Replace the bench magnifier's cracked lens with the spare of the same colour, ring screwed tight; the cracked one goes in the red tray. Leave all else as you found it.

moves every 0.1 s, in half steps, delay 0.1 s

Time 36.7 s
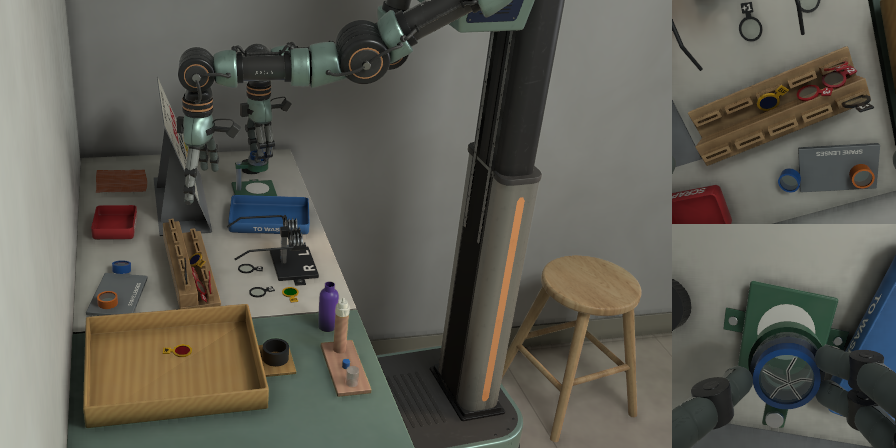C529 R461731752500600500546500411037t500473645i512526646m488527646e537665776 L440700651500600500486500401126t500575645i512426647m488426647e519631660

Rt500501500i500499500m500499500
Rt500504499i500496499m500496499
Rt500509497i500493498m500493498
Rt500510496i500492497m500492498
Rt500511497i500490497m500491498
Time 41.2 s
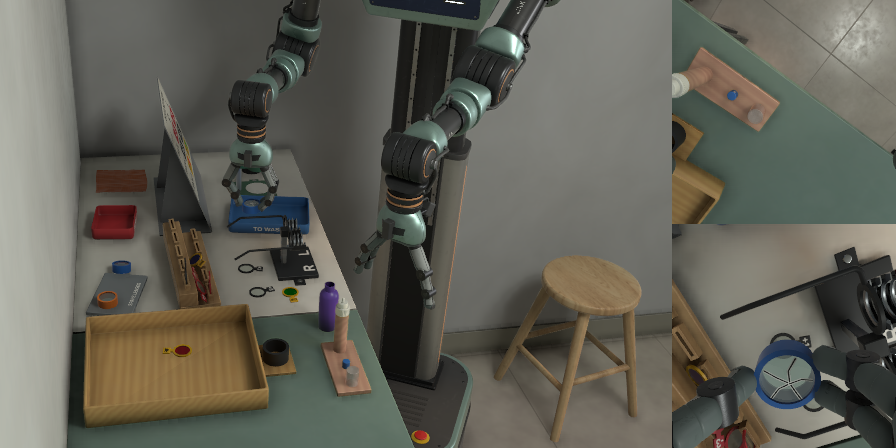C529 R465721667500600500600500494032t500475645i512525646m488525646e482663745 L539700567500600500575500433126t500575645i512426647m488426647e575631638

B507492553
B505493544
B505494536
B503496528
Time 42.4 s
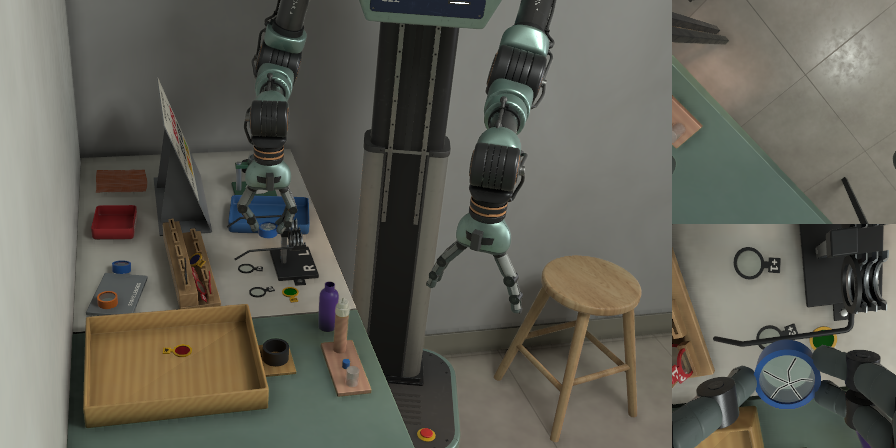C529 R475721646500600500599500516032t500475645i512525646m488525646e474663725 L569700564500600500587500452126t500575645i512426647m488426647e588631641

R471466511500518500500
R440468520500522500500
R415482526500524500500
R399496532500524500500
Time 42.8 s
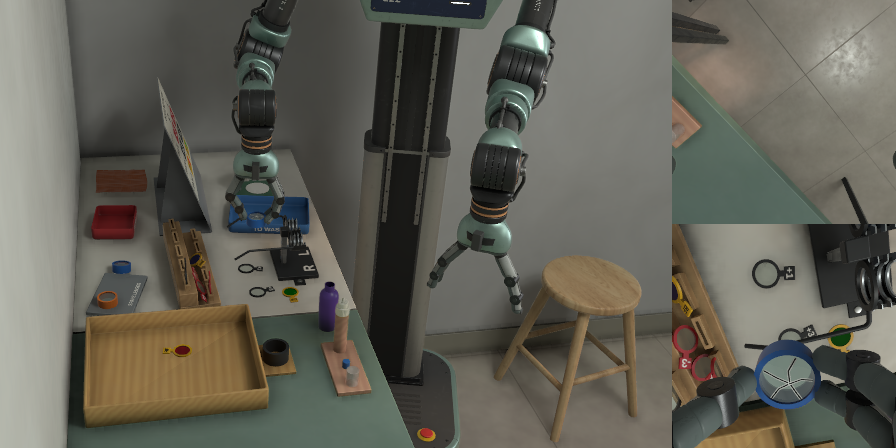C529 R466716648500600500600500504032t500475645i512525646m488525646e463659727 L569700564500600500587500452126t500575645i512426647m488426647e588631641

R394508532500524500500
R394514532500524500500
R397514531500522500500
R399514532500522500500
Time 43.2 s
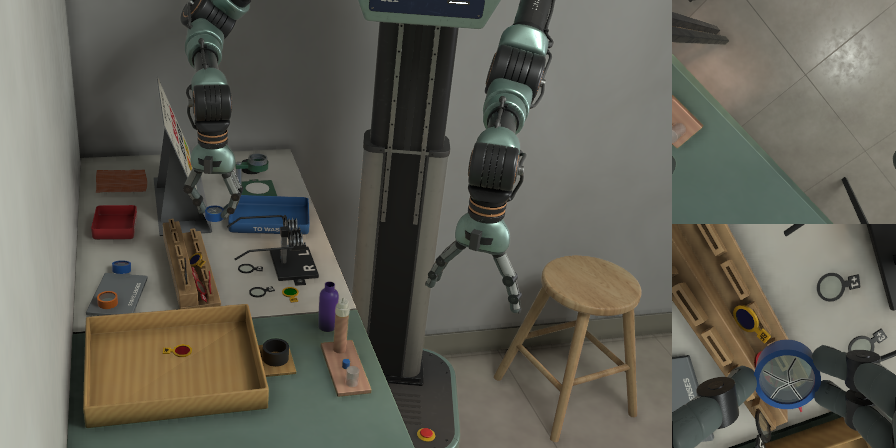C529 R444718655500600501599500486032t500475645i512525646m488525646e435640730 L568700564500600500587500452126t500575645i512426647m488426647e588631641

R400516530500522500500
R397518531499524502500
R397516531499524502500
R396516533499522502500
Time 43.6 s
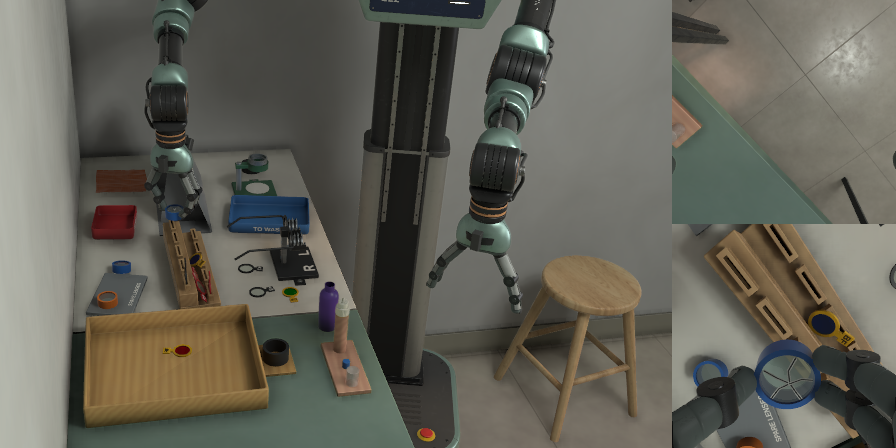C529 R422722661500600500595500469032t500475645i512525646m488525646e422622729 L569700564500600500587500452126t500575645i512426647m488426647e588631641

R398516534500522500500
R402516538500522500500
R403516541499522502500
R409516552499522502500
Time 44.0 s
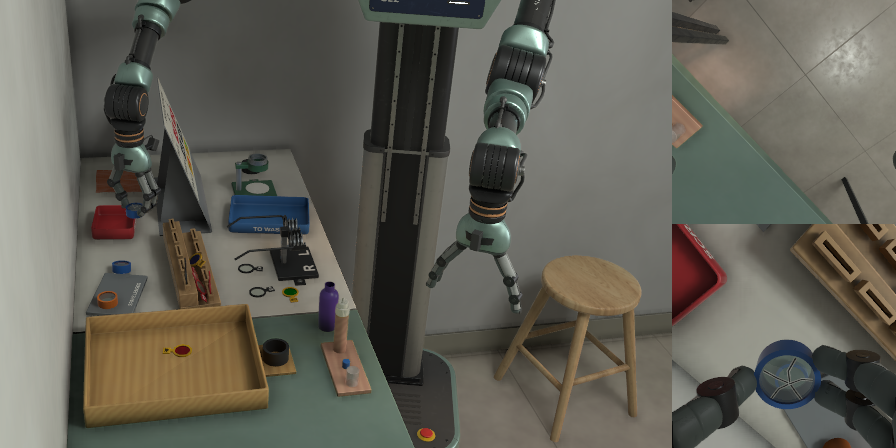C529 R400726668501600500589500454032t500475645i512525646m488525646e419616726 L569700564500600500587500452126t500575645i512426647m488426647e588631641

R416516565500524500500
R434514579500522500500
R454514593499522502500
R471522599501522503500
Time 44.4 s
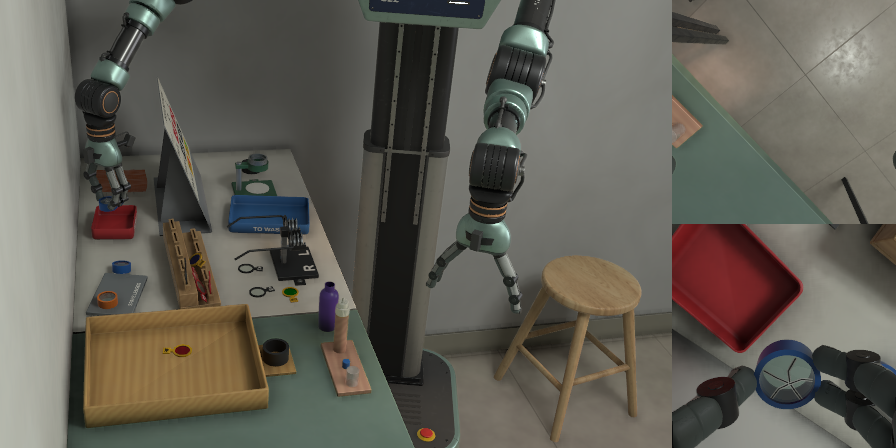C529 R383730682501600500580499440032t500475645i512525646m488525646e419617727 L569700564500600500587500452126t500575645i512426647m488426647e588631641

R484532594501524503500
R494542568499524502500
R499544539500522500500
R502530514
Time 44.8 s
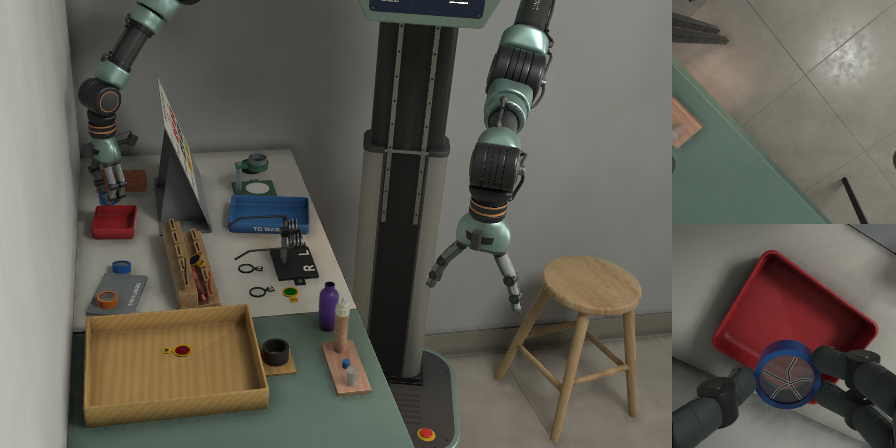C529 R380738699500600500568500427032t500475645i512525646m488525646e422619732 L569700564500600500587500452126t500575645i512426647m488426647e588631641

R503510504502504501500
hold
hold
hold
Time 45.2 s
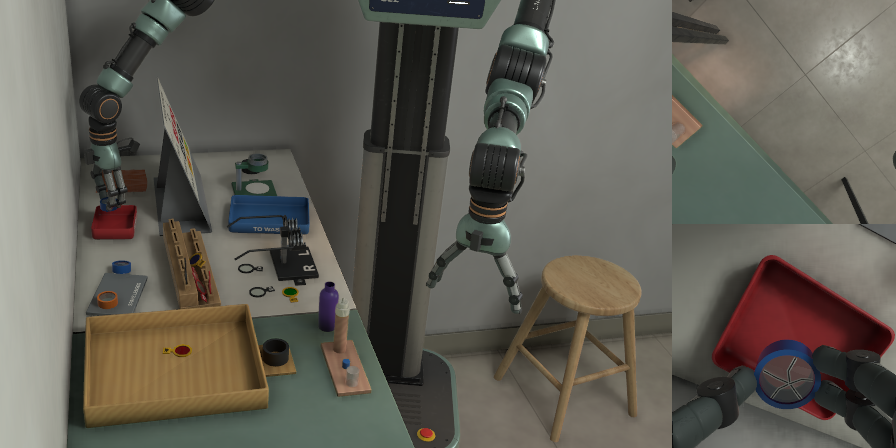C529 R380741700500600501565500424032t500475645i512525646m488525646e425625732 L569700564500600500587500452126t500575645i512426647m488426647e588631640

hold
R504496502
R504494502
hold
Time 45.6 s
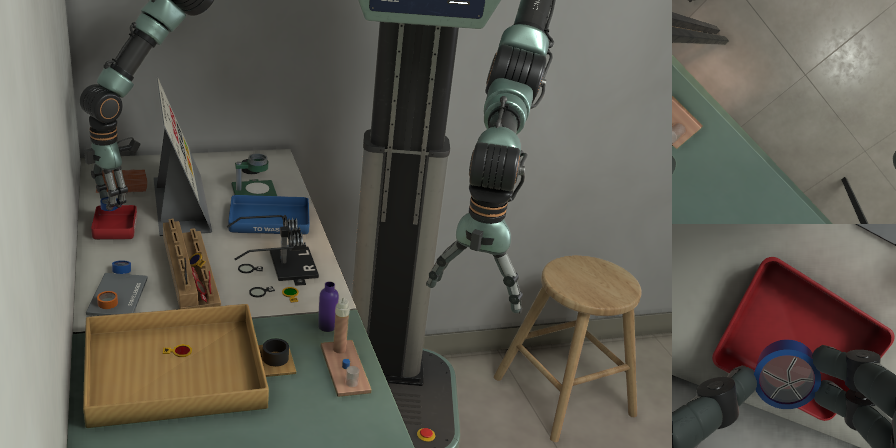C529 R380741700500600501566500424032t500475645i512525646m488525646e424624732 L569700564500600500587500452126t500575645i512426647m488426647e588631641

hold
hold
R504516500
R505536498
R508546497
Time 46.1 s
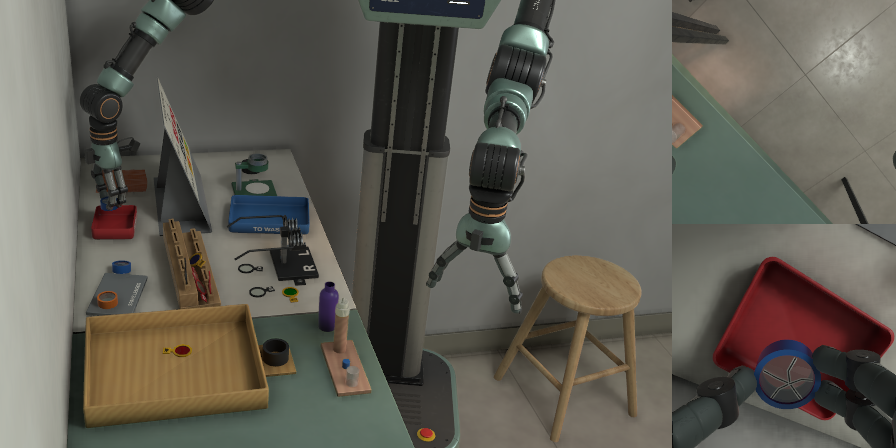C529 R380742700500600501566501425032t500475645i512525646m488525646e425625732 L569700564500600500587500452126t500575645i512426647m488426647e588631641

R504540500
R502532501
R504522502
R504510502
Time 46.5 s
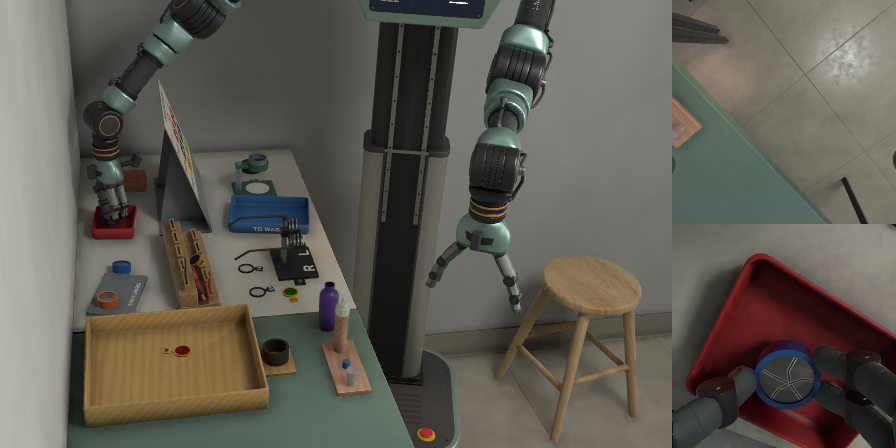C529 R380751699500600500566500424032t500475645i512525646m488525646e431636726 L569700564500600500587500452126t500575645i512426647m488426647e588631640

hold
hold
hold
R502498501t500504499i500496499m500498500
R502500501498500499500t500499500i500499500m500499500
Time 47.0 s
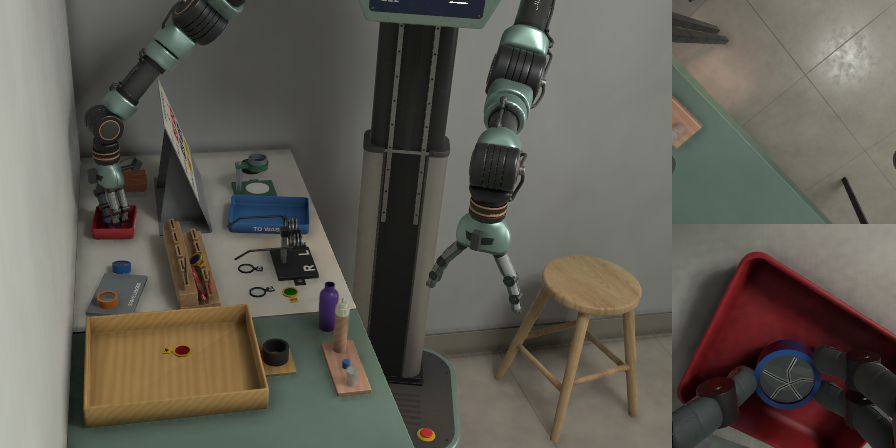C529 R381753699500600501566500425032t500475645i512525646m488525646e432638724 L569700564500600500587500452126t500575645i512426647m488426647e588631641

Rt500499500i500502500m500501500
R503494504t500498500i500503500m500503500
R501474503t500498500i500503500m500503500
R501452498499496502500t500500499i500500499m500501500
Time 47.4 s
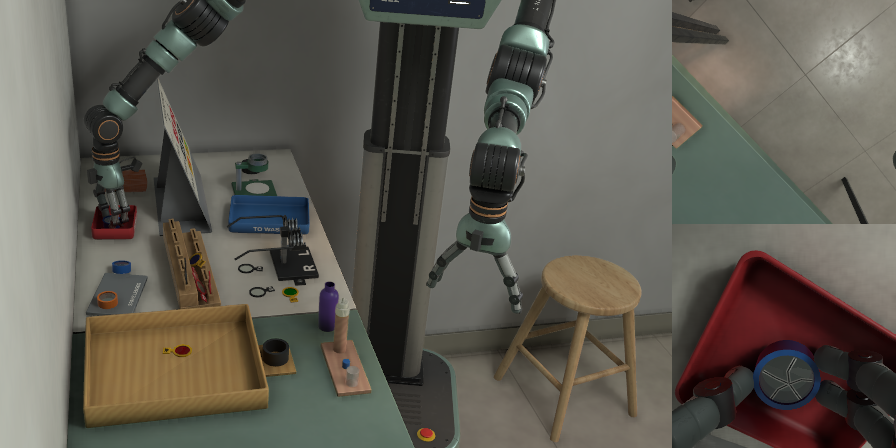C529 R381753699500600500566500424036t500474645i512526647m488527647e432638724 L569700564500600500587500452126t500575645i512426647m488426647e588631641

R511438476497478505500t500497500i500502500m500502500
R523440451494460508500t500497500
R535460426492448507500
R538484410492444507500t500498500
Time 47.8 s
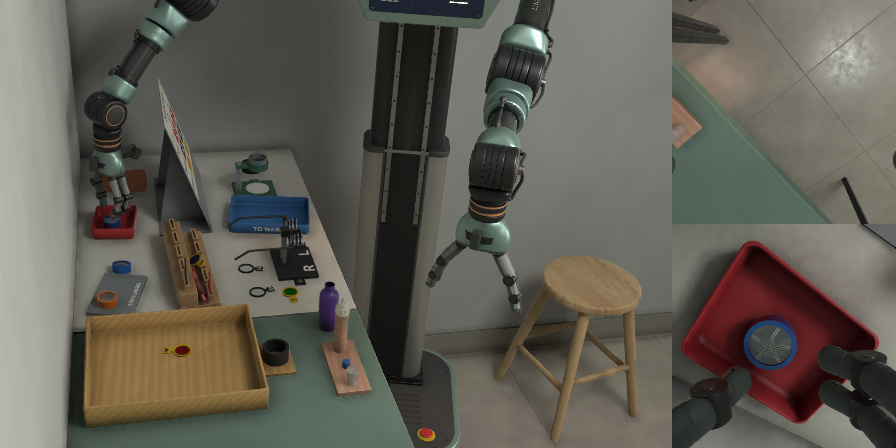C529 R383741692496600497579501439041t500471645i512529646m488529647e424624732 L569700564500600500587500452126t500575645i512426647m488426647e588631640

R540502402489442508500i500501500
R539508403488442507500
R539510403486442507500
R536510411487442505500
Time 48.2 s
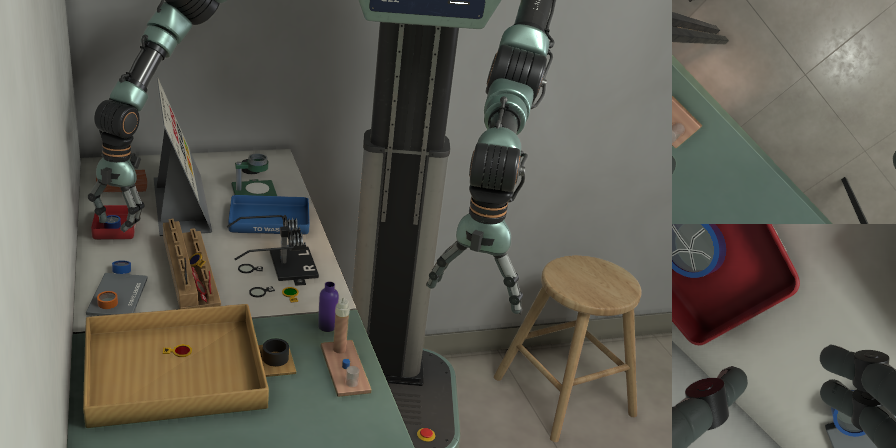C529 R390741674494599489596503472043t500469645i512529647m488530647e427630729 L569700564500600500587500452126t500575645i512426647m488426647e588631640

R530510426488442503500
R523506442488446503500
R512502470492466503500
hold
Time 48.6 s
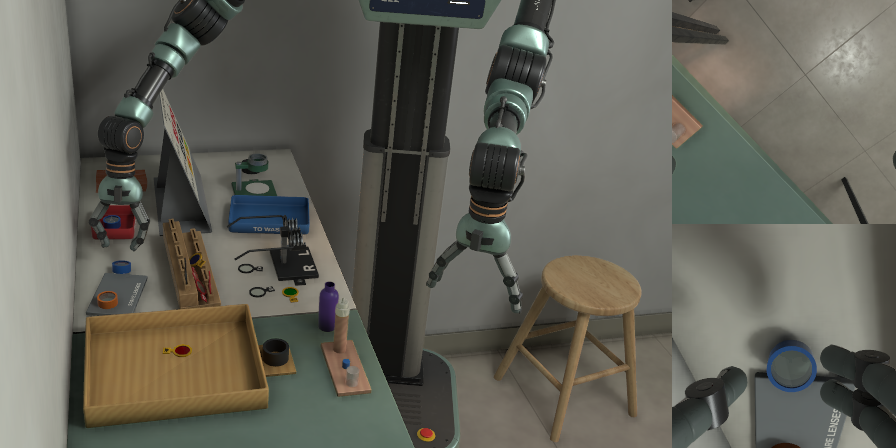C529 R396744657498598478599505513043t500469645i512530647m488530647e432638723 L569700564500600500587500452126t500575645i512426647m488426647e588631641

hold
hold
hold
hold
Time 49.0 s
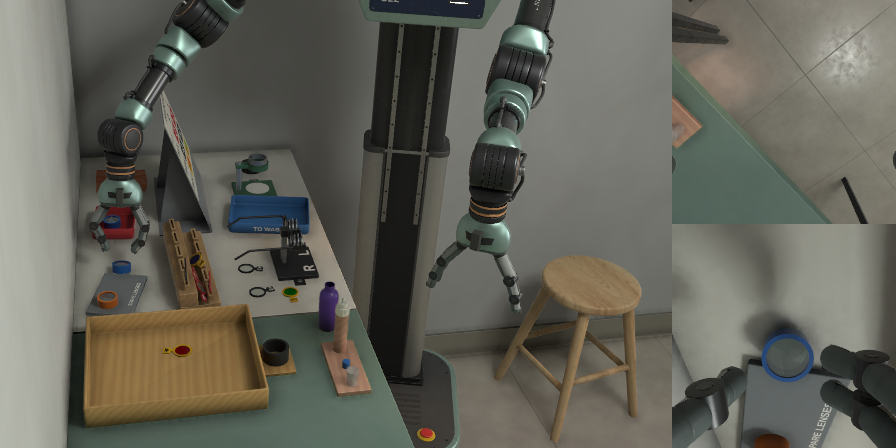C529 R396744656499597477598505518043t500469645i512530647m488530647e432639722 L569700564500600500587500452126t500575645i512426647m488426647e588631641

R504510497
R504524491498500499500
R505530489
R503528493
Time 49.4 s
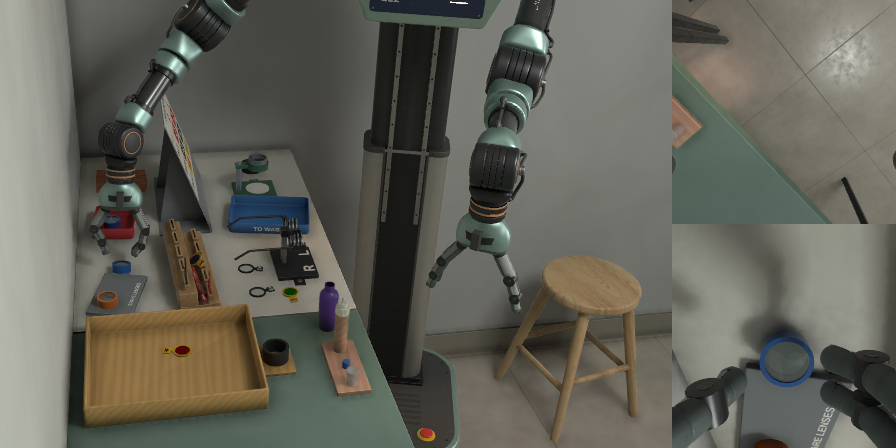C529 R396747655499597476598505518043t500469645i512530647m488530647e434641720 L569700564500600500587500452126t500575645i512426647m488426647e588631641

R503524495
R502518496
R503508499
hold
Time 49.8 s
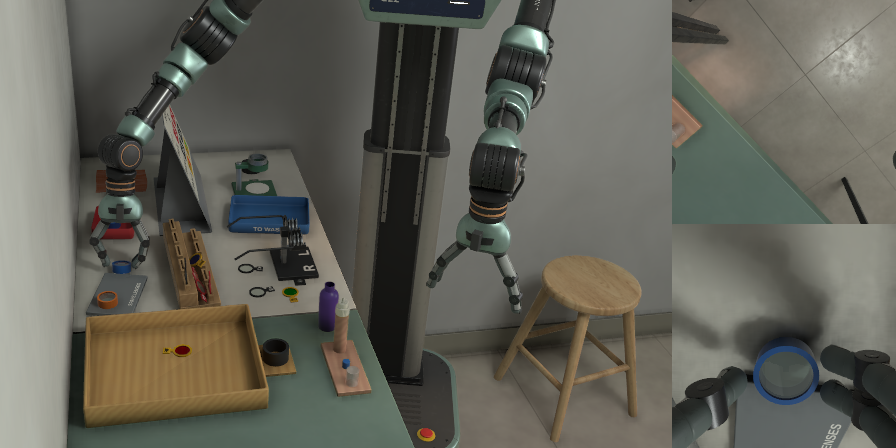C529 R397753653500597476598505518043t500469645i512530647m488530647e438646714 L569700564500600500587500452126t500575645i512426647m488426647e588631641

hold
Rt500504500i500496500m500496500
Rt500511500i500488500m500489500
Rt500506500i500496500m500496500
Ri500498499m500497499
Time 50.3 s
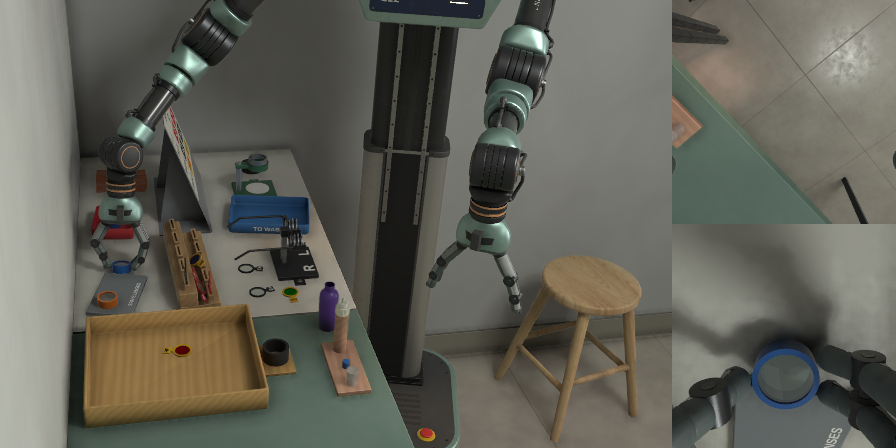C529 R397753653499597476598505518035t500473645i512526647m488526647e438646714 L569700564500600500587500452126t500575645i512426647m488426647e588631641

Rt500506498i500496498m500495498
Rt500510497i500492498m500492498
Rm500493498
Rt500511497i500491498m500491498
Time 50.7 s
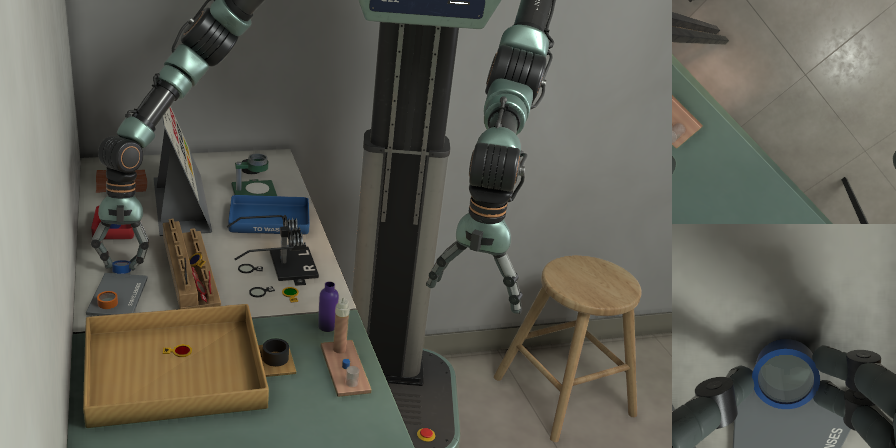C529 R397753653499597476598505518033t500475645i512525646m488524646e438646714 L569700564500600500587500452126t500575645i512426647m488426647e588631641

hold
hold
R501472503500498500500
R504444502500496500500
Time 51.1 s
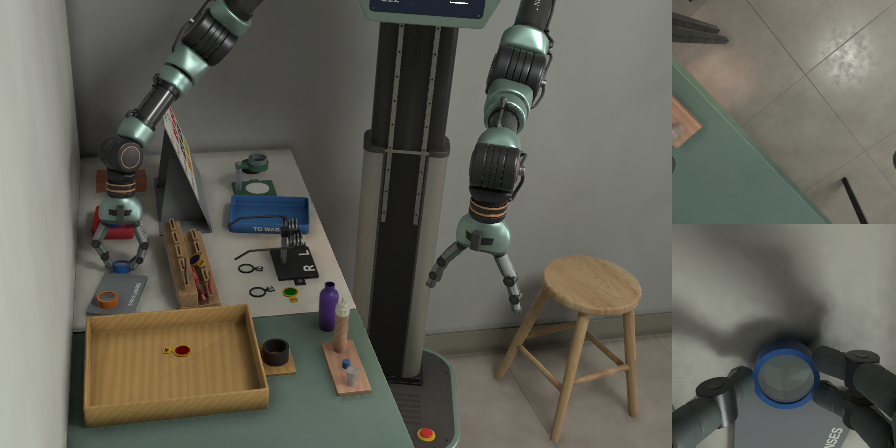C529 R397753653499597476598505518032t500475645i512524646m488524646e438646714 L569700564500600500587500452126t500575645i512426647m488426647e588631641

R509416500502492501500
R522400495506488501500
R544398487507486499500
R565406480507484499500
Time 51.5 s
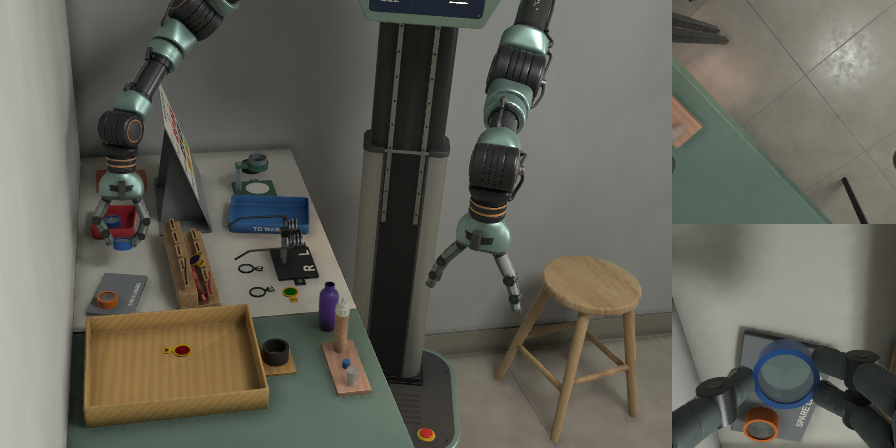C529 R399735652500598479597505525032t500475645i512524646m488524646e429635723 L568700564500600500587500452126t500575645i512426647m488426647e588631641

R584428476507486499500
R598444471507486499500
R604462467506486501500
R609472465506484501500
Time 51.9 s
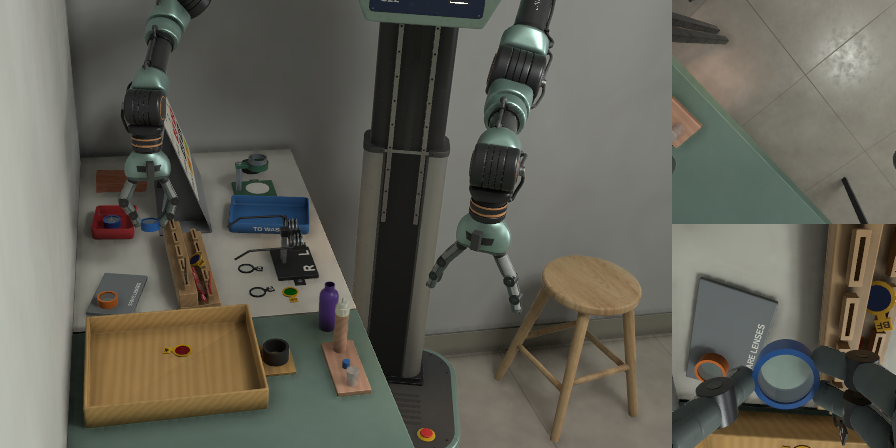C529 R417721646502599484594503535032t500475645i512524646m488524646e423625725 L569700564500600500587500452126t500575645i512426647m488426647e588631641

R609480465508484502500
R611482466508486502500
R611482466506486501500
R611484466506486501500
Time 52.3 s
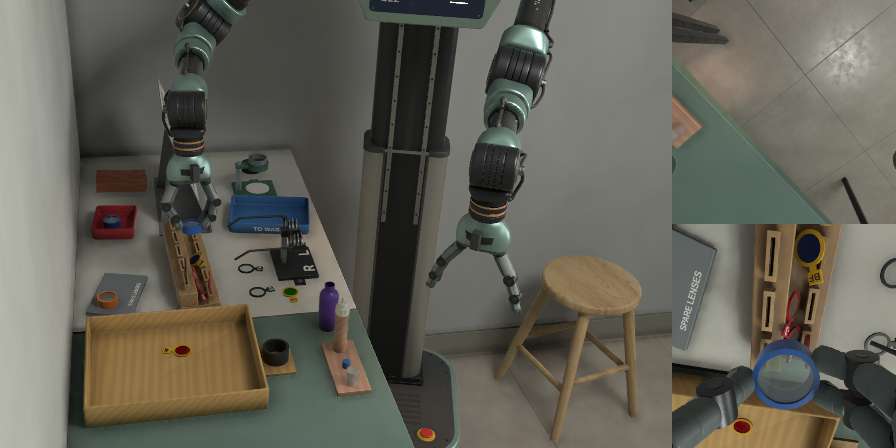C529 R440717638502599490589502545032t500475645i512524646m488524646e434640723 L569700564500600500587500452126t500575645i512426647m488426647e588631641

R609486465506486501500
R611488466507484503500
R608496467507484503500
R604508467507486503500
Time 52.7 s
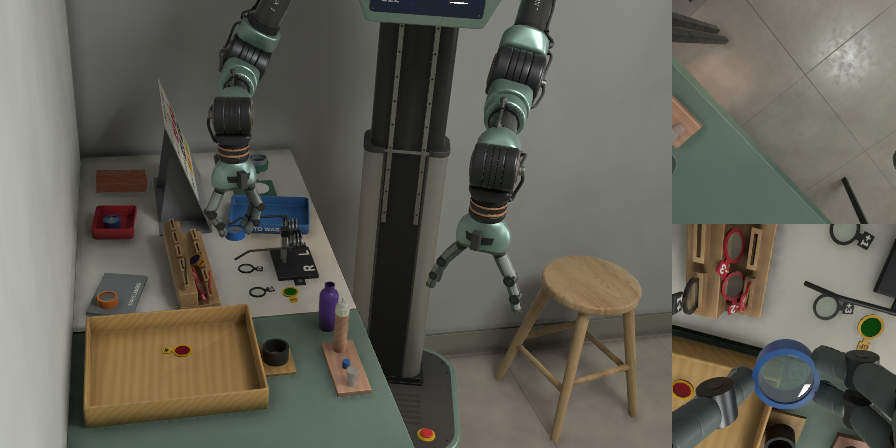C529 R463715631502600495584501555032t500475645i512524646m488524646e457658715 L569700564500600500587500452126t500575645i512426647m488426647e588631641

R580524476507486503500
R555534486505486503500
R524526496504492502500
hold
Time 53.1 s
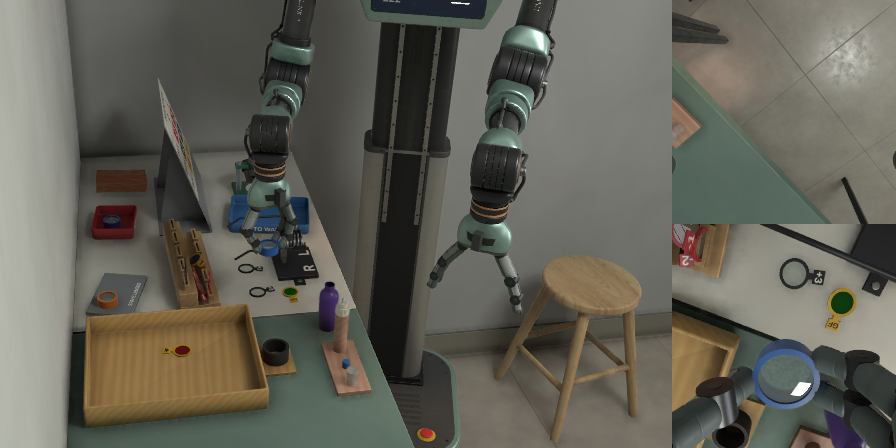C529 R478721626500600500578500563032t500475645i512524646m488524646e480665706 L569700564500600500587500452126t500575645i512426647m488426647e588631641

hold
hold
hold
R504498502
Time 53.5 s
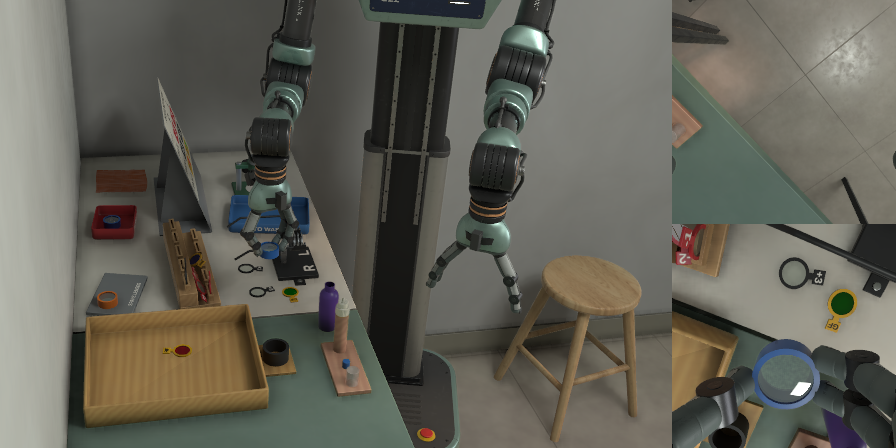C529 R477721626500600500578500563032t500475645i512524646m488524646e481665706 L569700564500600500587500452126t500575645i512426647m488426647e588631641

B500500498
B500501493
B499503484
B498504475
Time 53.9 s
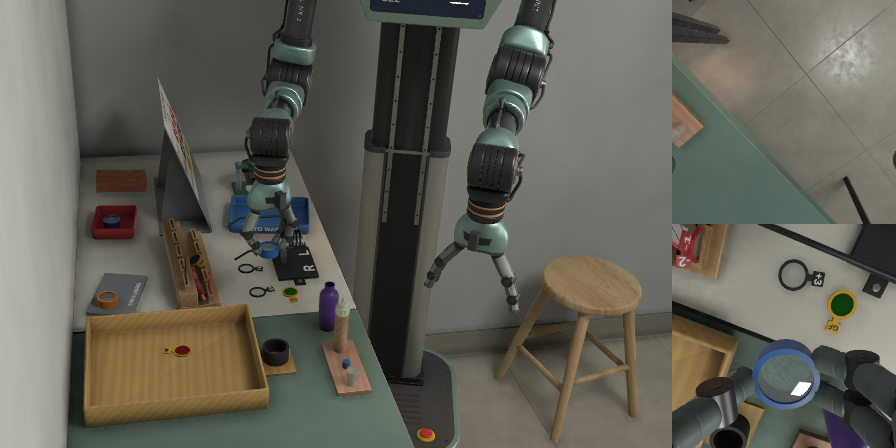C529 R477721627500600500579500562032t500475645i512524646m488524646e481665706 L567700563500600500587500450126t500575645i512426647m488426647e588631640

B498506466
B498507459
B497508450
B497509445
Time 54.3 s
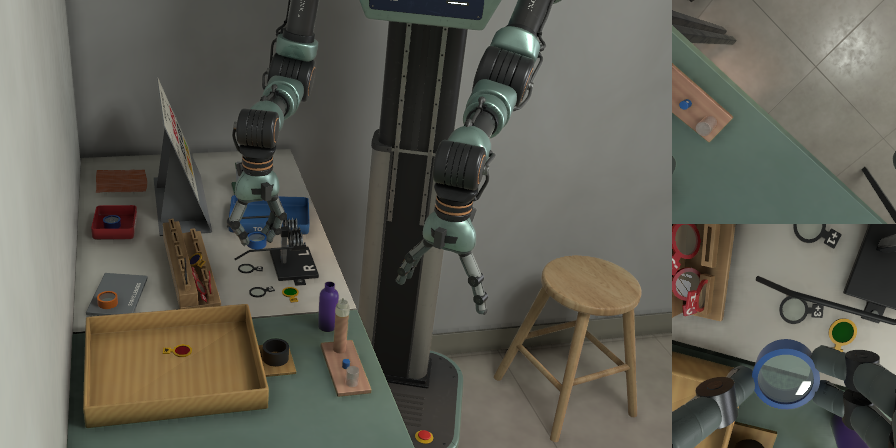C529 R469721636500600500585500553032t500475645i512524646m488524646e482665714 L552700564500600500581500441126t500575645i512426647m488426647e582631638

B497510437
B497511432
B496512426
B496513424
